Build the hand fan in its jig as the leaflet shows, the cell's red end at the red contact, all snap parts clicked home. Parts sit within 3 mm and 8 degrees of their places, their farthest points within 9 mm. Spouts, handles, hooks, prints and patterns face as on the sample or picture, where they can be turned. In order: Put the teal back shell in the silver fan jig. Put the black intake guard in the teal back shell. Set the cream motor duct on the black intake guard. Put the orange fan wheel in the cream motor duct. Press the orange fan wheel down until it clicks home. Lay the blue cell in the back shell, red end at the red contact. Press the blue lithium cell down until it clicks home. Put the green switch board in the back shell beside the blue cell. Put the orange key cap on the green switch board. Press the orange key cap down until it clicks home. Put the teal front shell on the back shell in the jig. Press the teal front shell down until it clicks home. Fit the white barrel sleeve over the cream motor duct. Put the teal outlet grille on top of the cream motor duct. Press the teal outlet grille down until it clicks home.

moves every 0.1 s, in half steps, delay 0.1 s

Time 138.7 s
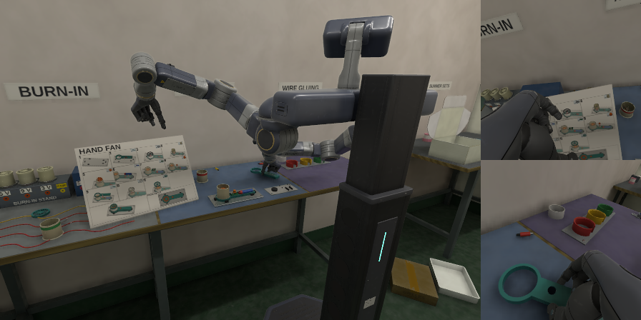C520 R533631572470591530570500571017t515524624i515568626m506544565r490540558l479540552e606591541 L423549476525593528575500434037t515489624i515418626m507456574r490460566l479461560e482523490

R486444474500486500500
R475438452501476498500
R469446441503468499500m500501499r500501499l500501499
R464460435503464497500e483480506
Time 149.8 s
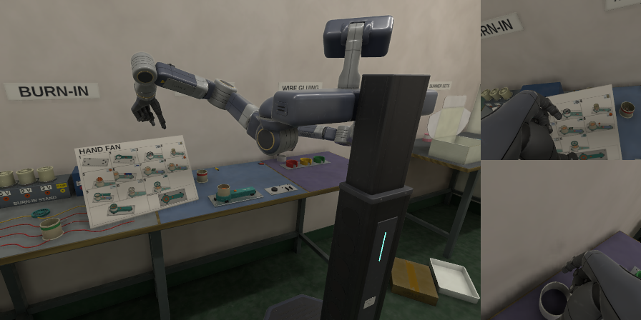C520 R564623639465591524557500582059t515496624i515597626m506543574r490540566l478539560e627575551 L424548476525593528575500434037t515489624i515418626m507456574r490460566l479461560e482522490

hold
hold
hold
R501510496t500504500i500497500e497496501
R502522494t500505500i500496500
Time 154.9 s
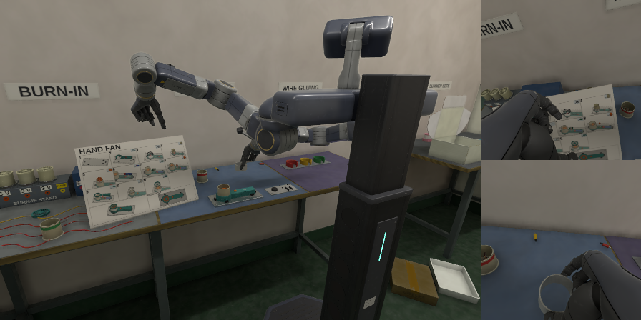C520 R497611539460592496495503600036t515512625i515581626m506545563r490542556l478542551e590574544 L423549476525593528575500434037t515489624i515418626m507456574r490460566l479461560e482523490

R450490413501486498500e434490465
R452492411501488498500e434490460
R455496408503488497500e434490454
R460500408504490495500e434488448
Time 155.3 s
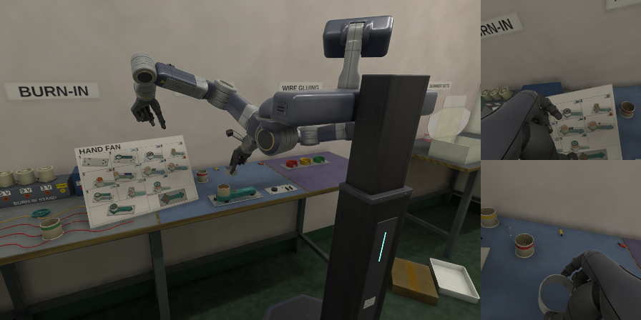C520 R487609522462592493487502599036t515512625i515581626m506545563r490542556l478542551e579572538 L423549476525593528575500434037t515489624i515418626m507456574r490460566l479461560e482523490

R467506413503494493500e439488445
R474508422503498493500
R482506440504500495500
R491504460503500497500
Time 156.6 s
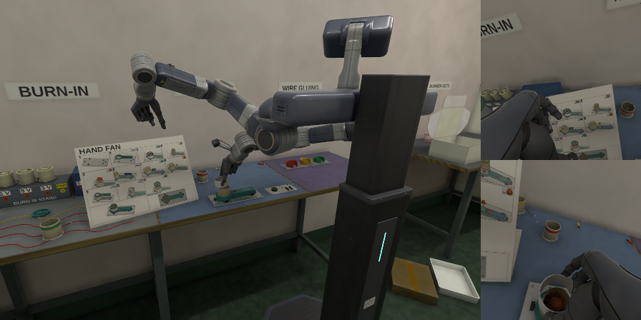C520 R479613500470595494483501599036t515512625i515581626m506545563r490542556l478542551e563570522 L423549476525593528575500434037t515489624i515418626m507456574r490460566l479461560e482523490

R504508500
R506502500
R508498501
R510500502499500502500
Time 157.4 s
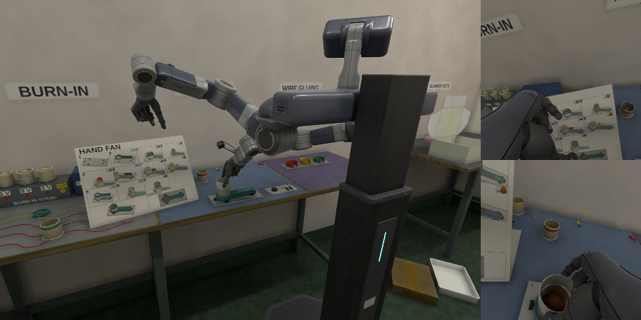C520 R481615501462592493483501599036t515512625i515581626m506545563r490542556l478542551e566573524 L423548476525593528575500434037t515489624i515418626m507456574r490460566l479461560e482523490

R503512499499500508500
R499522497
R499528497501500498500
R501526498
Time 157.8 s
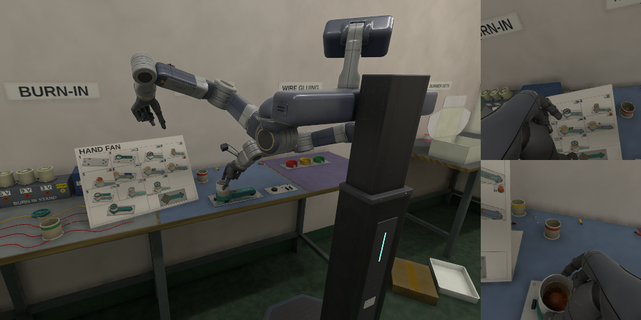C520 R481619501458590492483501599036t516512625i515581626m506545563r490542556l478542551e569576526 L423549476525593528575500434037t515489624i515418626m507456574r490460566l479461560e482523490

R502522501e501504498
R504516501
R503508499
hold
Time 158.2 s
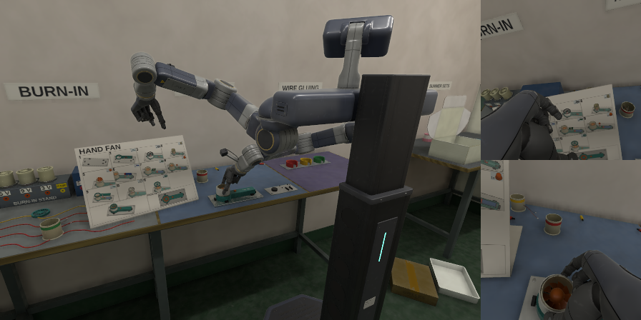C520 R481623501458591492483501599036t515512625i515581626m506545563r490542556l478542551e569578525 L423548476525593528575500434037t515489624i515418626m507456574r490460566l479461560e482522490

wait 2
Rt500506500i501494500
Rt500499500i500499500
Rt500498500i500501500
Rt500498500i500503500
Rt500497500i500504500
Rt500494500i500506500m500499503r500499502l500499501
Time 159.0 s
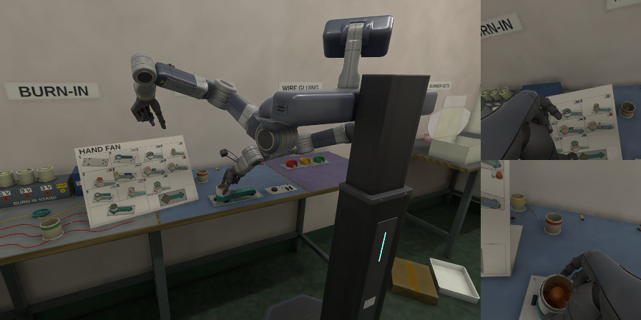C520 R481624500458591492483501599039t515510625i515584626m506545563r490542556l478542551e569578525 L423549476525593528575500434037t515489624i515418626m507456574r490460566l479461560e482523490

Rt500495500m500500506r500497503l501497503
Rm500498507r500498506l500498505
R502494501m500500506l500499503
R502488501m500500505r500500503l500500502
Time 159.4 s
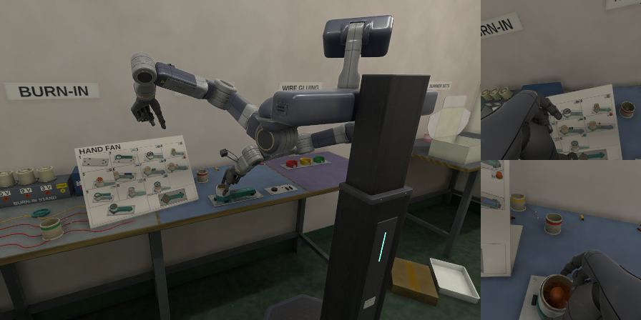C520 R481623500458591492483501599046t515505625i515589626m506543570r490540560l478539555e569578525 L423549476525593528575500434037t515489624i515418626m507456574r490460566l479461560e482523490

R503478499r500500502l500501503
R504466500m500500502r500500502
R504464500m500500501r500500502
R503470499r500500502l501500501
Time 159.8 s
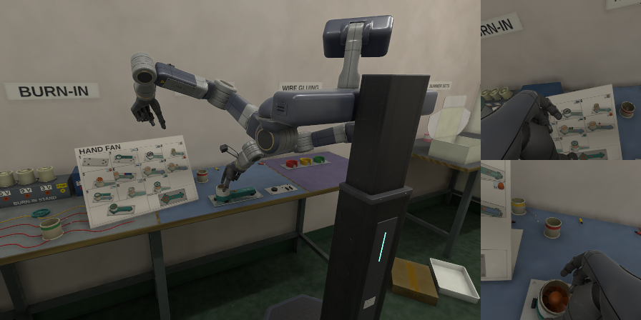C520 R481618501458590492483501598047t515504625i515589626m506543574r490540563l478540558e569576525 L423549476525593528575500434037t515489624i515418626m507456574r490460566l479461560e482523490

R503480499r500500502
hold
Rl500499501
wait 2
B500502500
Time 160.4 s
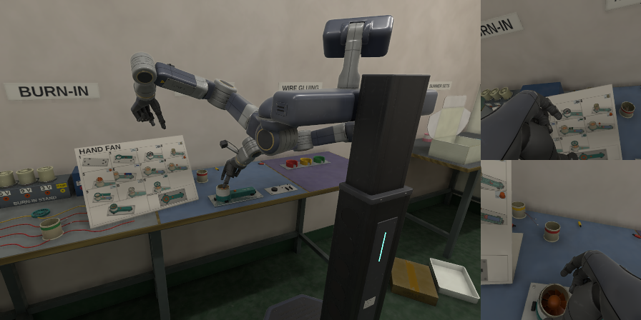C520 R481615501458591492483501599047t515504625i515589626m506544574r490540566l479539559e568575526 L423549476525593528575500434037t515489624i515418626m507456574r490460566l479461560e482523490

B500509500
B500518500
B500528500
B500537500
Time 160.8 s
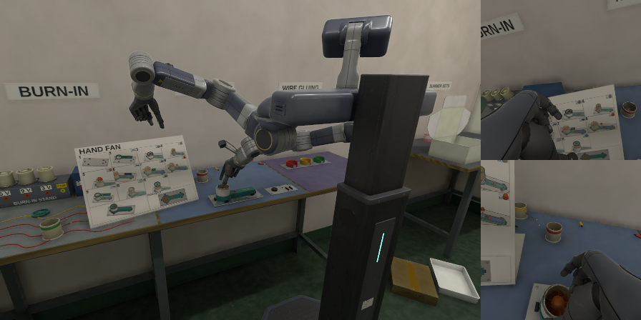C520 R478615499458590492483501599047t515504625i515589626m506544574r490540566l478539559e565575524 L421548475525593528575500434037t515489624i515418626m507456574r490460566l479461560e478523489

B499544501
B499549501
B500553500
B500556500
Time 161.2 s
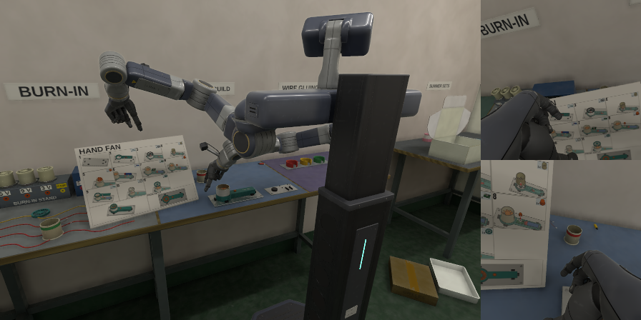C520 R460615491458590492483501598047t515504625i515589626m506544574r490540566l478539559e548575516 L403549466525593528575500434037t515489624i515418626m507456574r490460566l479461560e461523481

B500557500
B500556500
R503498499 B499553500
B499549501
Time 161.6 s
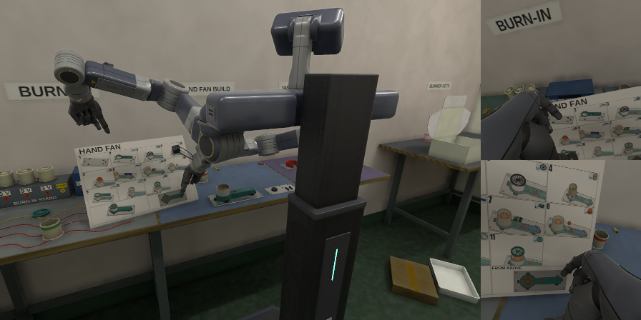C520 R437615480458591492483501598047t515504625i515589626m506544574r490540566l478539559e525575506 L380549456525593528575500434037t515489624i515418626m507456574r490460566l479461560e439523470

B500544501
B500537500
B500528500
B500520500
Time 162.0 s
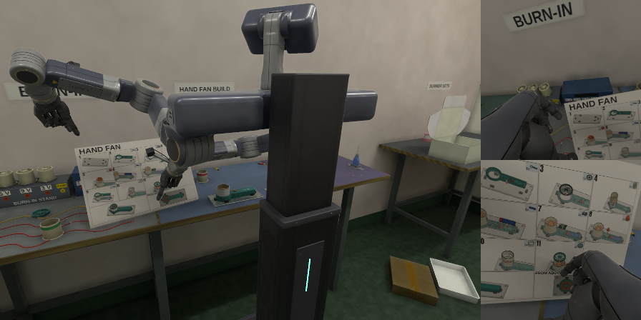C520 R419615472458591492483501598047t515504625i515589626m506544574r490540566l478539559e507575497 L362549447525593528575500434037t515489624i515418626m507456574r490460566l479461560e421522462

B500511500
hold
hold
hold
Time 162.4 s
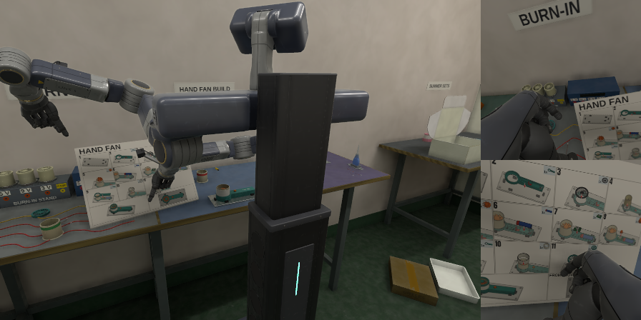C520 R414615469458591492483501598047t515504625i515589626m506544574r490540566l478539559e502575495 L357549445525593528575500434037t515489624i515418626m507456574r490460566l479461560e416522460

hold
hold
hold
hold
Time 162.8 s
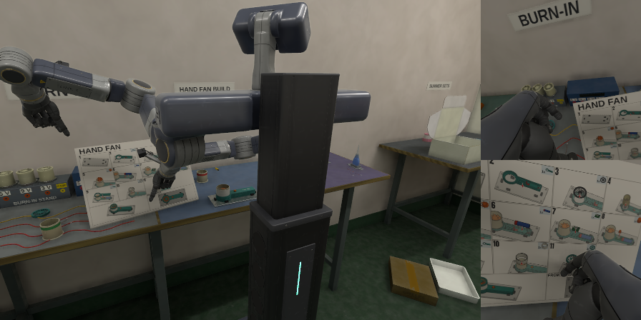C520 R415615469458591492483501598047t515504625i515589626m506544574r490540566l478539559e502575495 L357549445525593528575500434037t515489624i515418626m507456574r490460566l479461560e416523459

hold
hold
hold
L490508492503496499500t500508500i500492500
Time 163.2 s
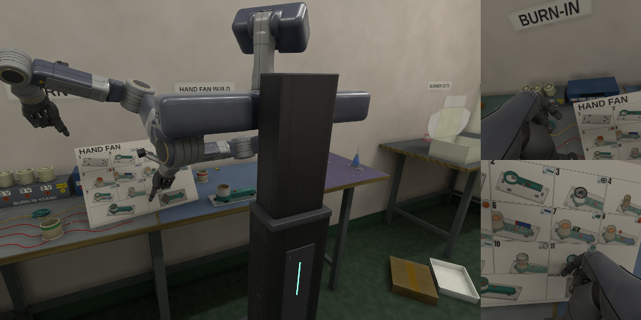C520 R415615470458590492483501598047t515504625i515589626m506544574r490540566l478539559e502575495 L357548445525593528575500434037t515489624i515418626m507456574r490460566l479461560e416523459

L473518486505492498500t500515500i500485500
L452530475506486496500
L435542467508478495500
L425550461510474495500e455522462
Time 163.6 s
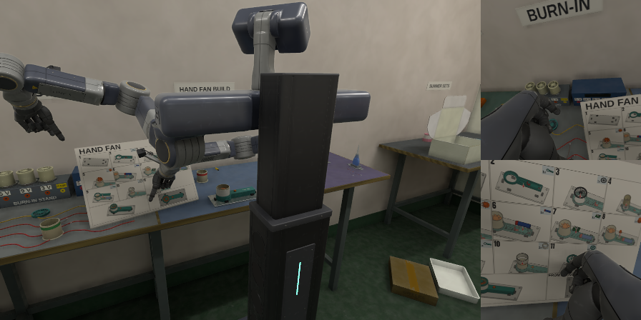C520 R415615470458590492483501598047t515504625i515589626m506544574r490540566l478539559e502575495 L351553442525591532579500439056t515501625i515404626m507456574r490460566l479461560e411525456

L421552460511474493500e453522455
L421554460509474493500e453528450
L421556460509474493500e456530447
L422558462509474493500
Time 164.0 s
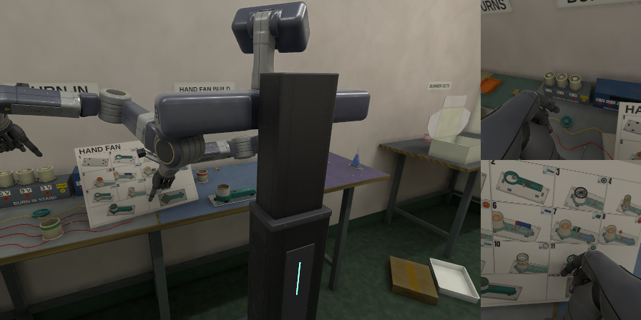C520 R415615469458590492483501598047t515504625i515589626m506544574r490540566l478539559e502575495 L333564434523587543589499455059t515504624i515403626m507456574r490460566l479461560e401530446

L423560465509476493500
L431570474507476492500
L437580487507474494500
L444586500503476497500
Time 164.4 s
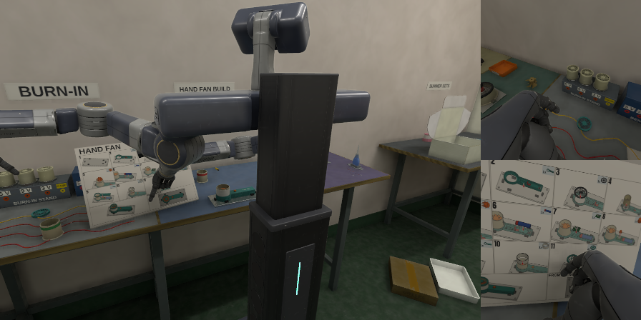C520 R415615469458590492483501598047t515504625i515589626m506544574r490540566l478539559e502575495 L314581427520582554596494474059t515504624i515403626m507456574r490460566l479461560e392541432

L452590508503480499500e493548485
L458594514502482501500e492546486
L461596518502484501500
L466596523501486503500
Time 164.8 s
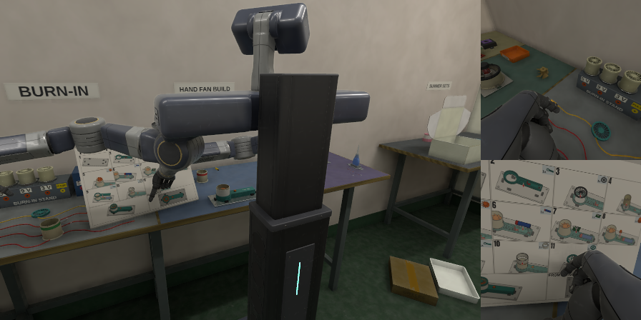C520 R415615470458590492483501598047t515504625i515589626m506544574r490540566l478539559e502575495 L304599428514580558599493487059t515504624i515403626m507456574r490460566l479461560e390549429

L470594529501486503500
L481588546497486503500
L491576565490484503500
L507550588485482505500e533520577
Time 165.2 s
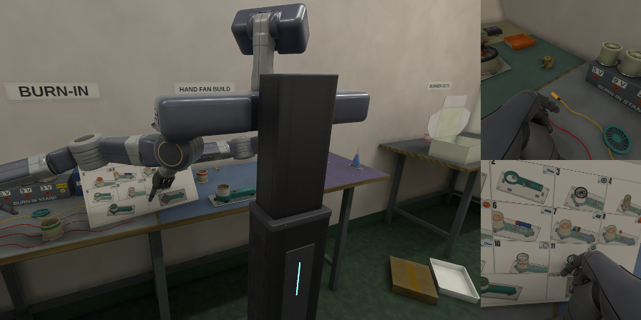C520 R415615469458591492483501598047t515504625i515589626m506544574r490540566l478539559e502575495 L297620435507580560600494497059t515504624i515403626m507456574r490460566l479461560e390561427

L525522599480482507500
L534502598478482507500
L533494587482484504500
L525492563486488503500
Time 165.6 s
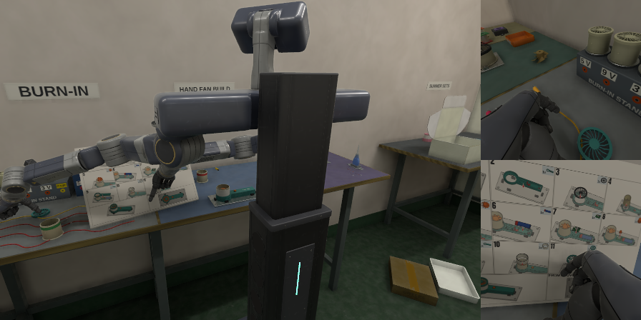C520 R415615470458590492483501598047t515504625i515589626m506544574r490540566l478539559e502575495 L300627455497587549599498511059t515504624i515403626m507456574r490460566l479461560e401564448

L518494539490492503500
L511496517
hold
hold
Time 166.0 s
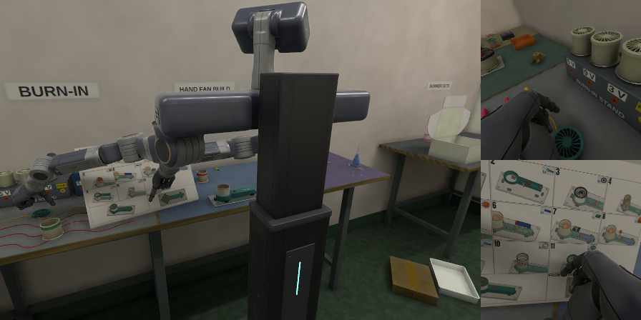C520 R415615469458591492483501598047t515504625i515589626m506544574r490540566l478539559e502575495 L303626464492590542598500518059t515504624i515403626m507456574r490460566l479461560e409565457

hold
R515498501 Lt500495500i500507500
R528498504 Li500509500
R544500508 Lt500495500i500503500
R558498511 Lt500496500i500502500
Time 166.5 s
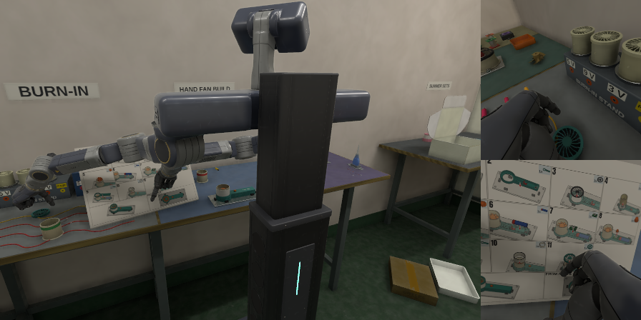C520 R417615470458590492482501598047t515504625i515589626m506544574r490540566l478539559e504576496 L303626464492590542598500517052t515500625i515409626m507456574r490460566l479461560e409565457

R575490522e548510542
R589482529e561506549 Lt500494500i501507500m500500498r500500498l500500498
R595476536e571504550 Lt500499500i500498500m500500501r500500501l501500500
R594472540e575502545 Lt500495500i500502500m499500500r500499500
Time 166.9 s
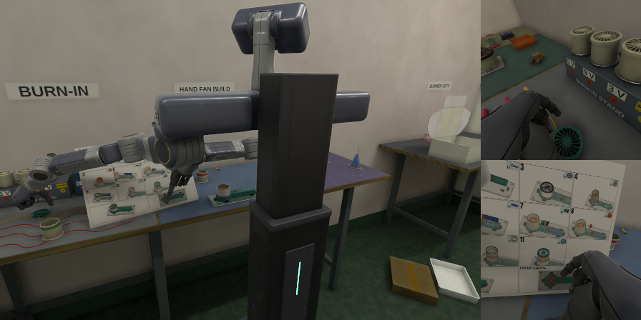C520 R433613475458590492483501598047t515504625i515589626m506544574r490540566l478539559e515578505 L303626464492590542598500517047t515496624i515412626m507456573r490460565l478461559e409565457

R593470542e580500543 L503498499t500501500i500498499m500500501r500500501l500500501
R595470542e586498539
R595474544e594496533 Lm500500501
R594476546e603496528
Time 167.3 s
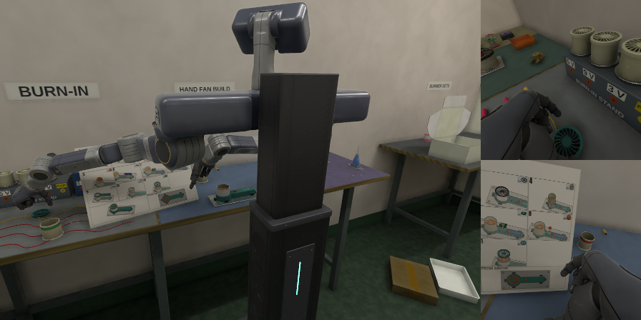C520 R453607484458590492483501598047t515504625i515589626m506544574r490540566l478539559e533579515 L303626465492590542598500517045t515494625i515412625m506456574r490460566l479461560e408565457

R596482547e613498519
R596488547e623498508
R594492546e634494497
R596496547e644496480
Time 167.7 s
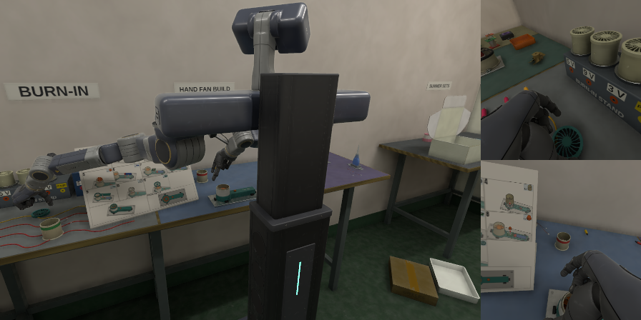C520 R474603495458590492483501598047t515504625i515589626m506544574r490540566l478539559e558578519 L303626465492590542598500517046t515495625i515411625m506456575r490460566l478461560e408565457

R595498549e651494461
R595500549e654494438
R597502549e649490415
R597502549e639484398
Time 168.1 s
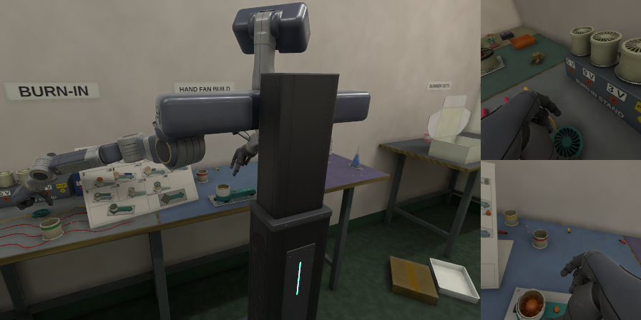C520 R494602506458590492482501598047t515504625i515589626m506544574r490540566l478539559e591577511 L303626465492590542598500517046t515495625i515411625m506456575r490460566l478461560e408565457

R597500549e620478385
R597500549e599474379
R597502549e579470380
R595502549e560466390 L501502498
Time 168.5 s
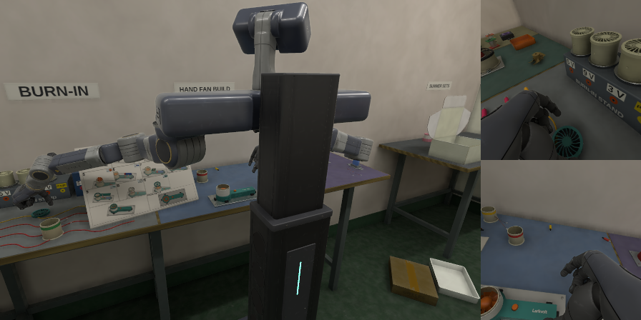C520 R517603518458590491482501598047t515504625i515589626m506544574r490540566l478539559e622571480 L303626465492590542598500517046t515495625i515411625m506456575r490460566l478461560e408565457

R595502549e543466403 L501510498498500499500
R595502549 L503520499
R588502546 L501528498
R579500540 L501528498
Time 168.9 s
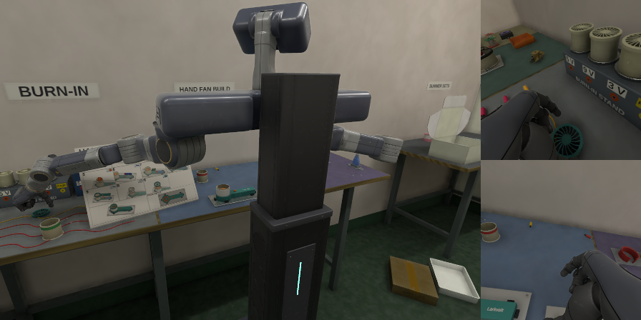C520 R535603528458590492483501598047t515504625i515589626m506544574r490540566l478539559e629566465 L303629464493591541599500517046t515495625i515411625m506456575r490460566l478461560e408567456

R560500529 L501522498e494504493
R539500517 L501514498
R517500506 L501506498
hold
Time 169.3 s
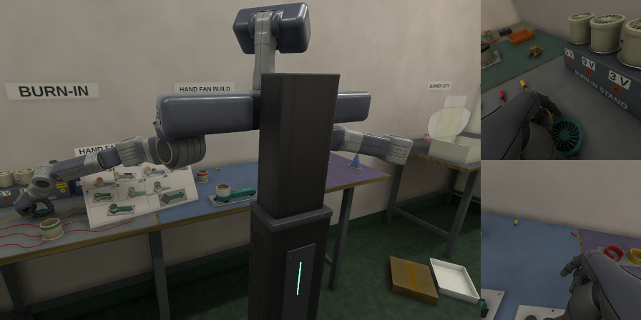C520 R548604535458590492482501598047t515504625i515589626m506544574r490540566l478539559e630564457 L303634465493591541598500517046t515495625i515411625m506456575r490460566l478461560e407568455

R501500498
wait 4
R499500497
hold
hold
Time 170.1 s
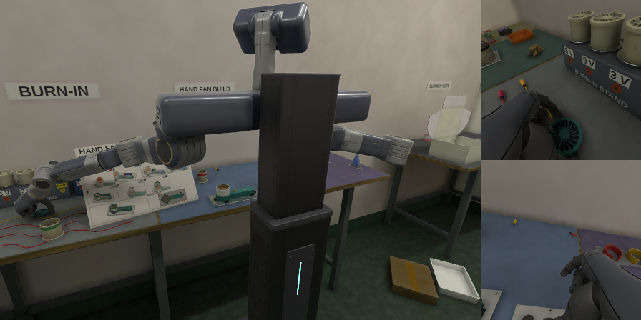C520 R549604535458590492483501598047t515504625i515589626m506544574r490540566l478539559e630564457 L303634464493591541598500517046t515495625i515411625m506456575r490460566l478461560e407568454

hold
Lt500496500i500507500
hold
Lt500496500i500506500
Lt500496500i500506500
